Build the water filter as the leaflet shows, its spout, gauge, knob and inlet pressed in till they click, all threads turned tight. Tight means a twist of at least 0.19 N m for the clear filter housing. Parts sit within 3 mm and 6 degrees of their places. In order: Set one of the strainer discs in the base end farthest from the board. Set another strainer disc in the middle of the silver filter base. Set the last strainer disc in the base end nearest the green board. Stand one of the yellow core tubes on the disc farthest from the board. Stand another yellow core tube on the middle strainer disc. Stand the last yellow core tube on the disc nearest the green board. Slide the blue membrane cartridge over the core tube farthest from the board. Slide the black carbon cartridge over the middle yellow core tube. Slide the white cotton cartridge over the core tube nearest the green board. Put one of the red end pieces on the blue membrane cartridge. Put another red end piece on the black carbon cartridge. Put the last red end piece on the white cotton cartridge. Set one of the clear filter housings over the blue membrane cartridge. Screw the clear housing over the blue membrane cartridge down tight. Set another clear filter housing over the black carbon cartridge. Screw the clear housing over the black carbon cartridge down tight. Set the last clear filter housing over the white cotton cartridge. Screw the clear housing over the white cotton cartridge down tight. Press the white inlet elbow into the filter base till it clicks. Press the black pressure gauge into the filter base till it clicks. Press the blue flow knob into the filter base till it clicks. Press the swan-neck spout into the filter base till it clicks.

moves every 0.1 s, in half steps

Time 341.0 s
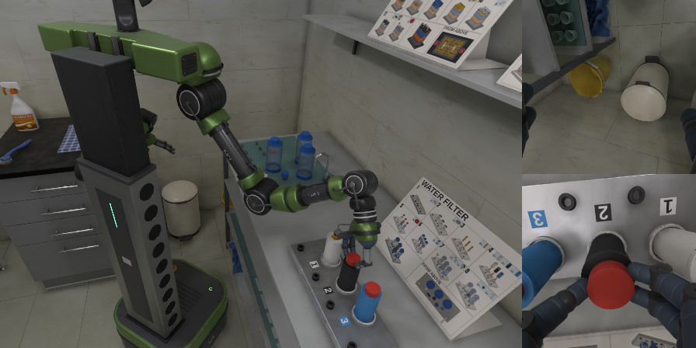C534 R573676411498600504472496596030t500477644i512524646m488523646e506662465 L378708602534590527407537494126t500575645i512426647m488426647e342674512

R498502500
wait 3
R498500500
hold
hold
Rt500507498i500493498m500494498
Rt500499500i500499500m500499500
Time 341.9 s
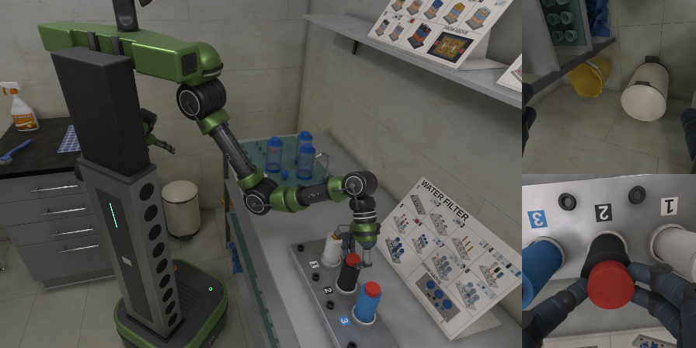C534 R573677411498600504472496596031t500476644i512525646m488523646e506662465 L378708602534590527407537494126t500575645i512426647m488426647e342674512

Rt500499500i500501500m500502500
R498496502t500498500i500503500m500503500
R498466506t500497500i500504500m500504500
R496436520500496500500t500491500i500508500m500508500
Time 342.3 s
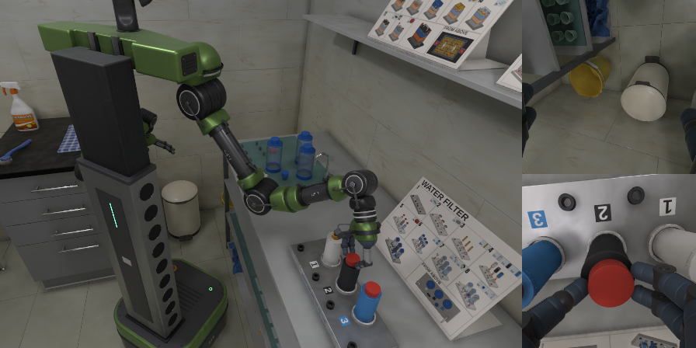C534 R573676412498600504472496596036t500474645i512528647m488526646e506662465 L378708602534590527407537494126t500575645i512426647m488426647e342674512

R496428562500488500500t500490501m500508500
R492444610500478500500t500493501
R490466648500470500500
R487480668500462500500
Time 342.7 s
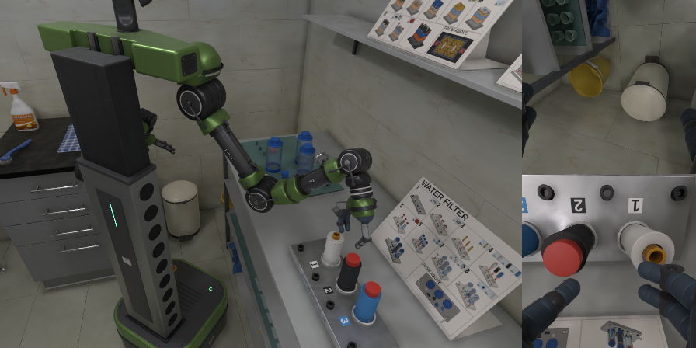C534 R572666428498600503461497592052t500465646i512534647m488534646e507663470 L378708602534590527407537494126t500575645i512426647m488426647e342674512

R487486674500456500500
R485490674500450500500
R483492674500448500500
R481492674502448500500
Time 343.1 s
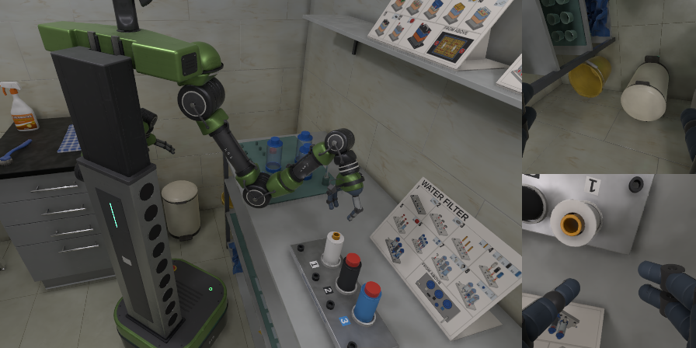C534 R571665455497600501439497579052t500465646i512534647m488534646e503669482 L378708602534590527407537494126t500575645i512426647m488426647e342674512

R481492674502450500500
R479492674502450500500
R477492674502452500500
R473492672502452500500
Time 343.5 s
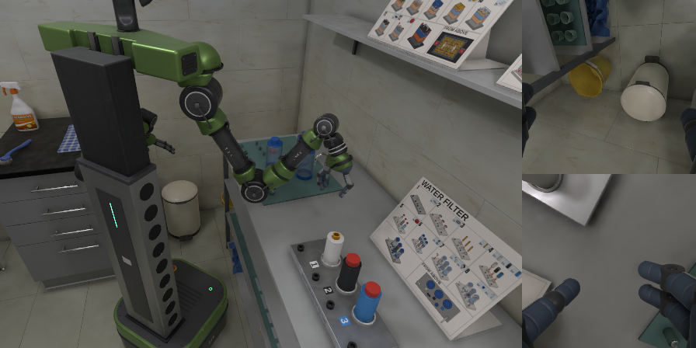C534 R568664483497600501420497560052t500465646i512534647m488534646e500672493 L378708602534590527407537494126t500575645i512426647m488426647e342674512

R471492672502452500500
R469492672502450498500
R465492672502450498500
R463492670502452498500
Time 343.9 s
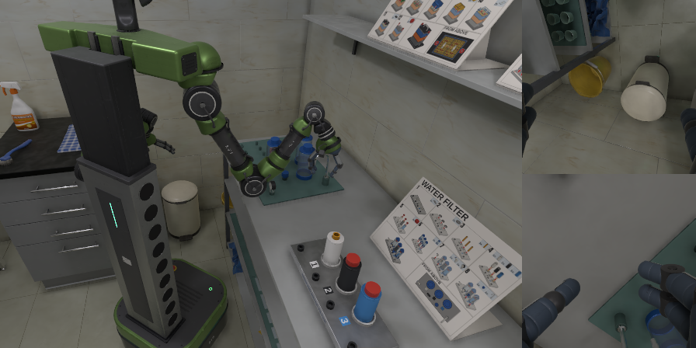C534 R564663510498600500407498536052t500465646i512534647m488534646e496674504 L378708602534590527407537494126t500575645i512426647m488426647e342674512

R461490670500454500500
R457490668500456500500
R455490668502458500500
R453492668502460500500
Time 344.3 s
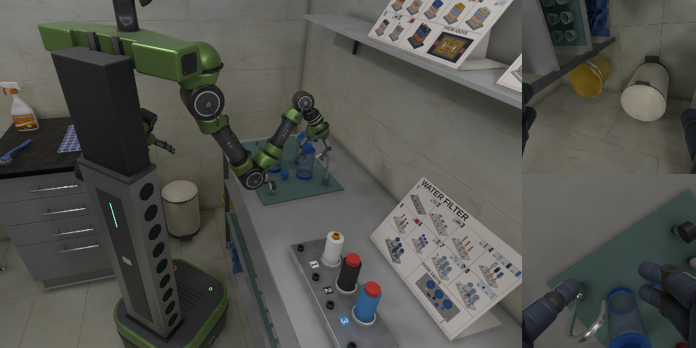C534 R558661533498600499401498516052t500465646i512534647m488534646e494673514 L378708602534590527407537494126t500575645i512426647m488426647e342674512

R449492666502462500500
R447494666502466500500
R443494664502470498500
R441498664502476498500
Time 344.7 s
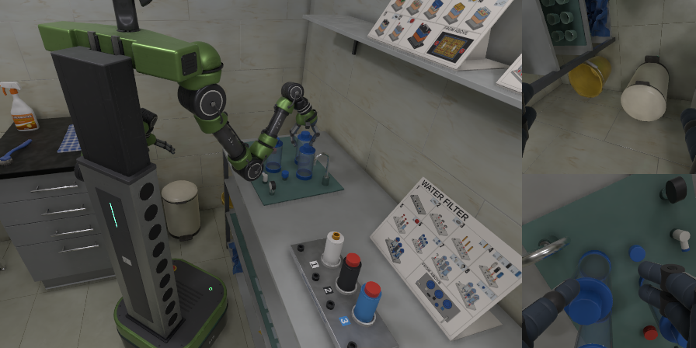C534 R550661563499600499400499495052t500465646i512534647m488534646e491671526 L378708602534590527407537494126t500575645i512426647m488426647e342674512

R439500662502480500500
R439500662502488500500
R438502660502508500500
R436502660502530498500
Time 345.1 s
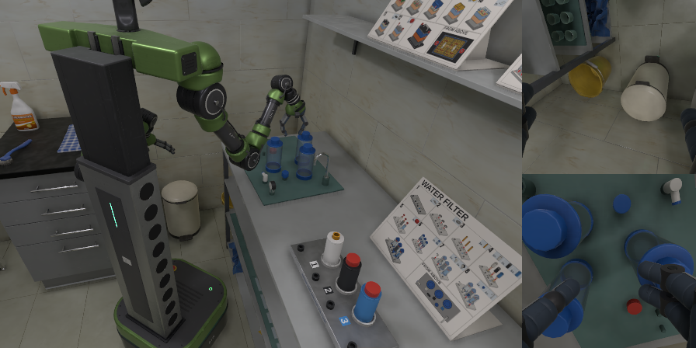C534 R541661588499600499400499491052t500465646i512534647m488534646e488667538 L378708602534590527407537494126t500575645i512426647m488426647e342674512

R434506660502546498500
R434514658502552498500
R438538646502548498500
R444570632502540498500
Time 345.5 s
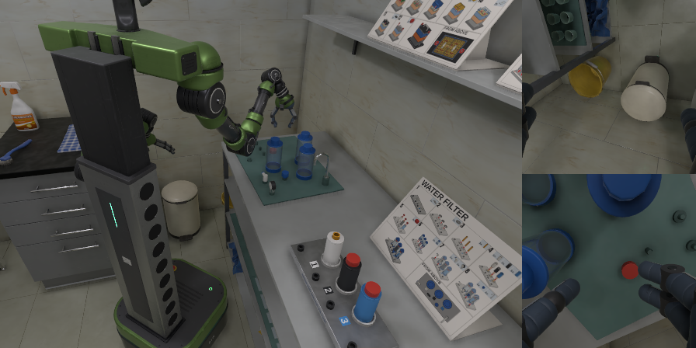C534 R531665613499600499402499518052t500465646i512534647m488534646e484660552 L378708603534590527407537494126t500575645i512426647m488426647e342674512

R452606608502528498500
R462630586502518498500
R470642564
R478638548502506500500
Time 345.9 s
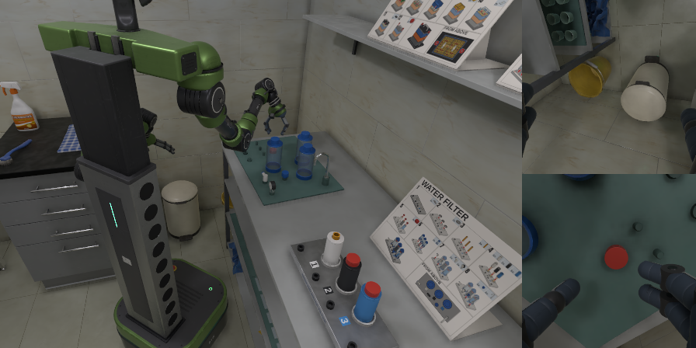C534 R525684627500600499404500528052t500465646i512534647m488534646e479657557 L378708603534590527407537494126t500575645i512426647m488426647e342674512

R484618530502502500500
R492594516
R496560504
R498530500
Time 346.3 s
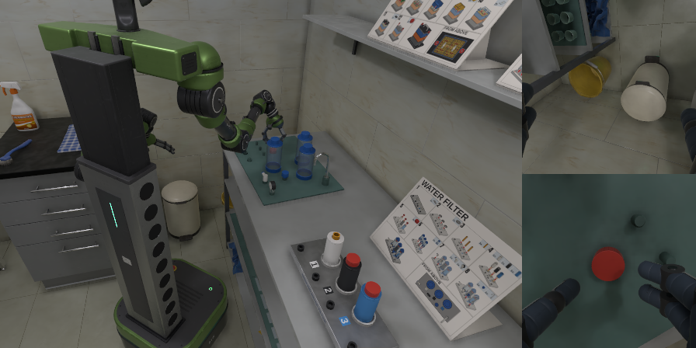C534 R523699630500600499404500529052t500465646i512534647m488534646e477659556 L378708603535590527407537494126t500575645i512426647m488426647e342674512

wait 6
R500498496
hold
hold
hold
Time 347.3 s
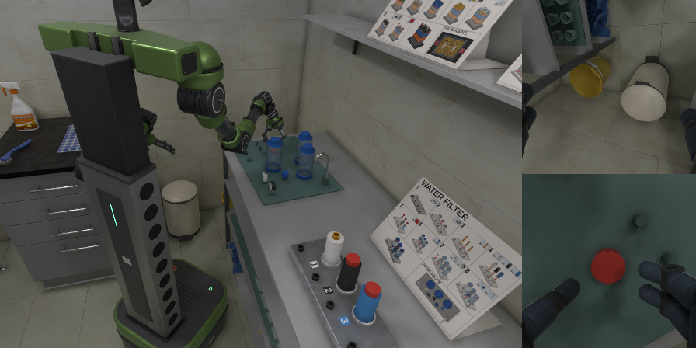C534 R524699630500600500404500528052t500465646i512534647m488534646e477659556 L378708603535590527408537494126t500575645i512426647m488426647e342674512

R500510498
R500522498
R500534498
R500540498
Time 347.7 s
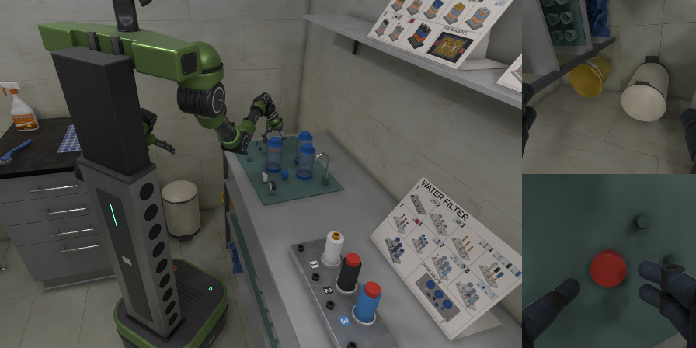C534 R524702630500600500404500528052t500465646i512534647m488534646e477659555 L378708603535590527408537494126t500575645i512426647m488426647e342674512

R500542498
R500540498
R500534498
R500526498
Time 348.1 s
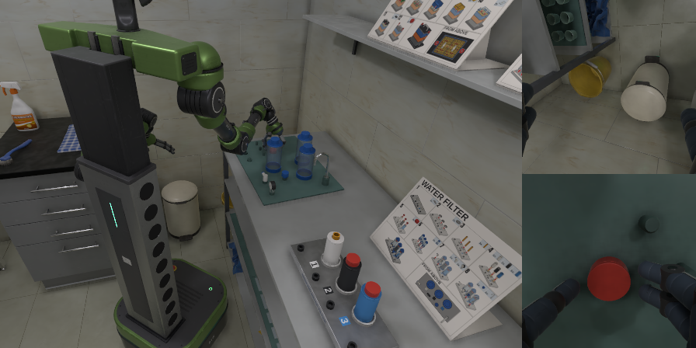C534 R524709630500600500404500528052t500465646i512534647m488534646e477660555 L378708603535590527407537494126t500575645i512426647m488426647e342674512

hold
hold
hold
hold
Rt500504500i500496500m500496501
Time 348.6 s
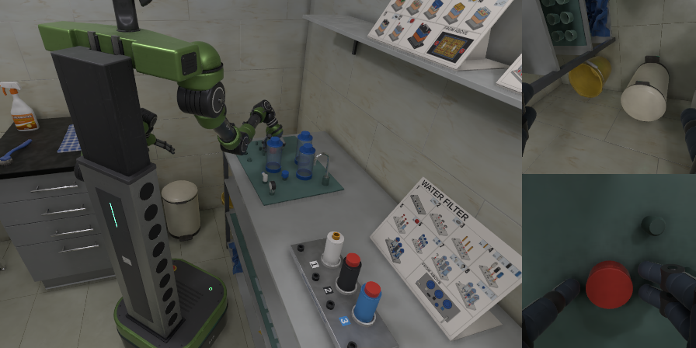C534 R524711630500600500404500528052t500465646i512534647m488534646e477660554 L378708603535590527407537494126t500575645i512426647m488426647e342674512

Rt500512500i500488500m500489501
Rt500512500i500488500m500488500
Rt500504499i500497499m500497499
Rt500509497i500493498m500493498
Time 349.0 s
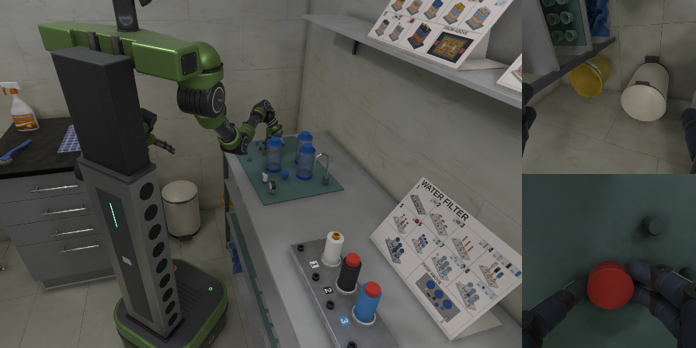C534 R524711630500600500404500528034t500474646i512525647m488525647e477660554 L378708603535590527408537494126t500575645i512426647m488426647e342674512

Rt500515495i500489497m500489497
Rt500515495i500487497m500487497
Ri500487497
R498496498t500514496m500488497
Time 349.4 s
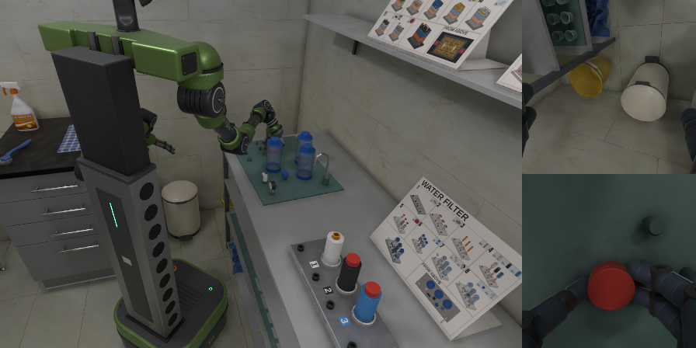C534 R524711630500600500404500528030t500477644i512524646m488524646e477660554 L378708603535590527407537494126t500575645i512426647m488426647e342674512

R498476498
R498458498
R500456498
R500470498500502500500
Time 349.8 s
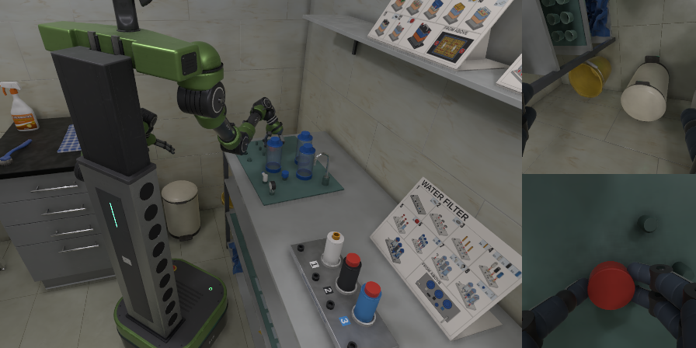C534 R524706630500600500404500528030t500477645i512524646m488524646e477660555 L378708603535590527407537494126t500575645i512426647m488426647e342674512

hold
hold
hold
hold
R498496498 L500498498
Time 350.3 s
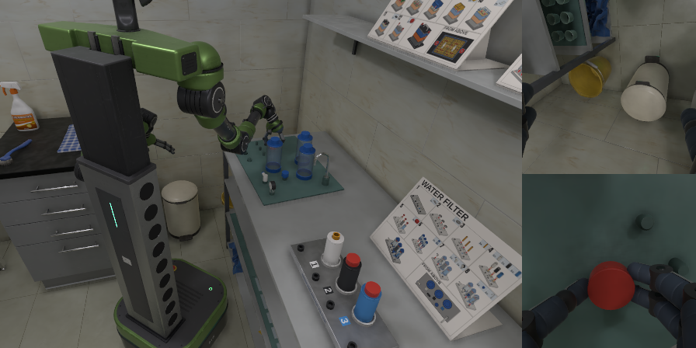C534 R524705630500600500404500529030t500477645i512524646m488524646e477660555 L378708603535590527407537494126t500575645i512426647m488426647e342674512

R498488498e500490500 L500490498e500490502
R500476498e500478500 L500478498e500478502
R500462498e500462500 L500462498e500462502
R500448498e500450500 L500450498e502452502
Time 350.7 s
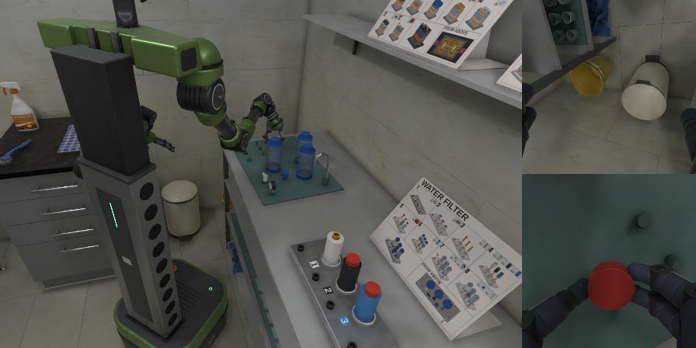C534 R524701630500600500404500529030t500477645i512524646m488524646e477657555 L378704603535590527408537494126t500575645i512426647m488426647e342671512

R500436498e500444502 L498436498e502448504
R498430498e500442502 L498432498e502448506
R500434498e500444502 L498434498e502448506
R500440498e500444500 L500442498e502448504
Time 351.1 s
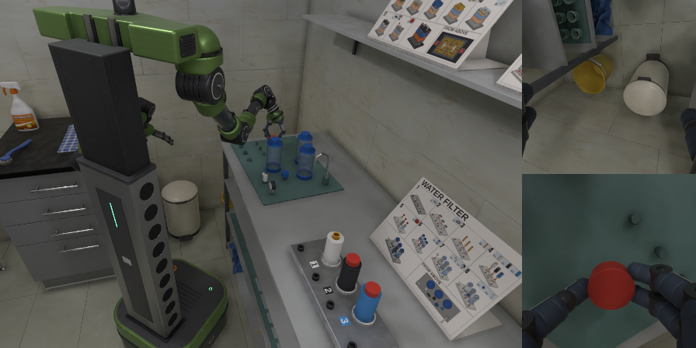C534 R524691630500600500404500529030t500477645i512524646m488524646e477648555 L378694602534590527407537494126t500575645i512426647m488426647e342663512

R500444498e500444500 L500444500e500446502
R500442498e500442500 L500444498e500444502
R498444498e500442500 L500444498e500444502
R498442498e500442500 L500442498e500444502
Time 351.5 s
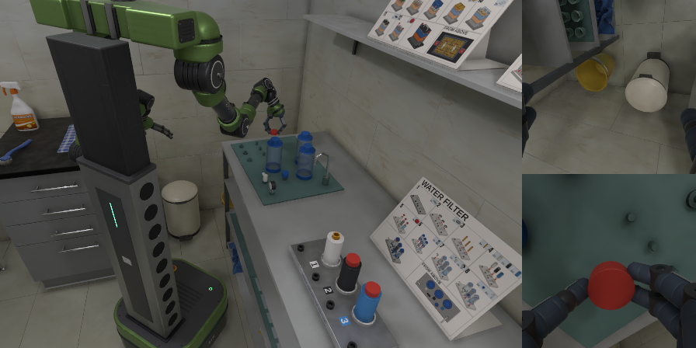C534 R524682630500600500404500529030t500477645i512524646m488524646e477640555 L378685603534590527407537494126t500575645i512426647m488426647e342654512

R498442498e500442500 L500442498e502444502
R500442498e500442500 L500444498e500444502
R500442498e500442500 L498444498e502444502
R500442498e500442500 L498444498e502444502
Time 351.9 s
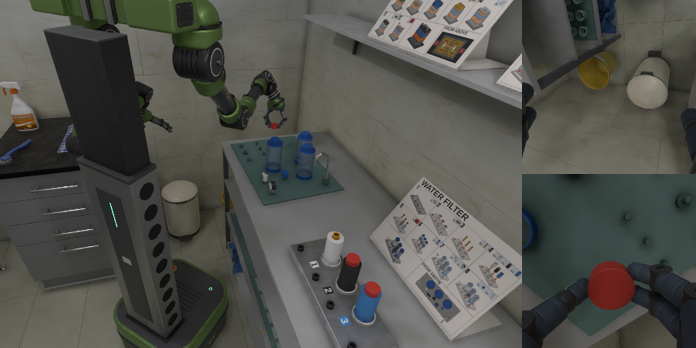C534 R524673630500600500404500529030t500477645i512524646m488524646e477631555 L378676603535590527407537494126t500575645i512426647m488426647e342645512

R500442498e500442500 L498442498e502444502
R500442498e500442500 L500442498e500444502
R498442498e500442500 L500442498e500444502
R498442498e500442500 L500444498e500444502
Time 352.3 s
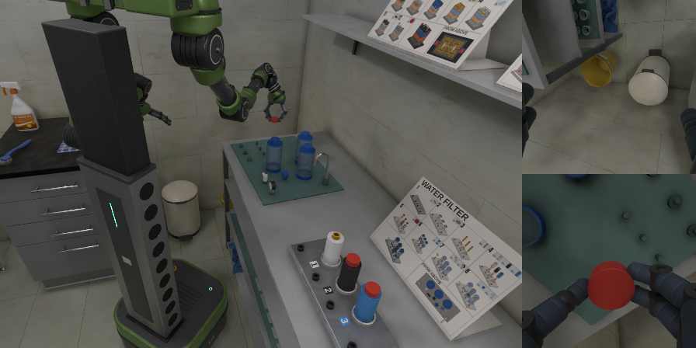C534 R524664630500600500404500529030t500477645i512524646m488524646e477622555 L378667603535590527407537494126t500575645i512426647m488426647e342636512

R498442498e500442500 L500442498e500444502
R500446498e500442500 L500446498e500444500
R500454498e500444500 L498454498e500442498
R500466498e500456500 L498468498e500454498
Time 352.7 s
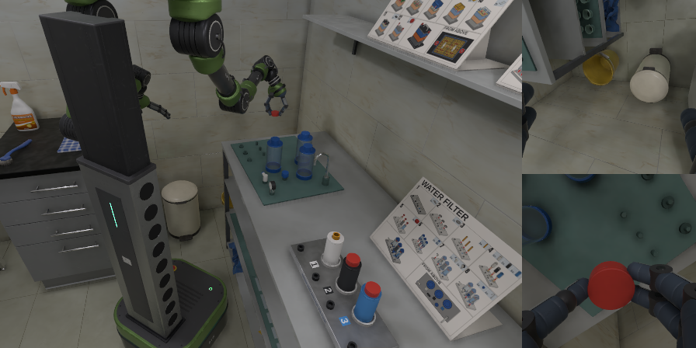C534 R524656630500600500404500529030t500477645i512524646m488524646e477613555 L378659603535590527407537494126t500575645i512426647m488426647e342627512

hold
hold
L500496498
L500496498
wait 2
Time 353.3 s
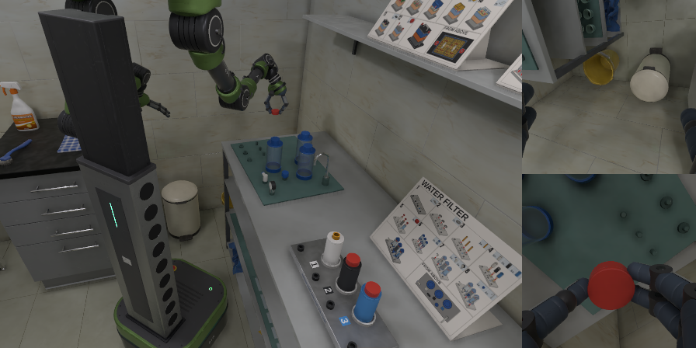C534 R524655630500600500404500529030t500477645i512524646m488524646e477610555 L378658603535590527407537494126t500575645i512426647m488426647e342624512

hold
B499499500
B490495500
B476489500
Rt500513496i500487496m500487496 B463484500
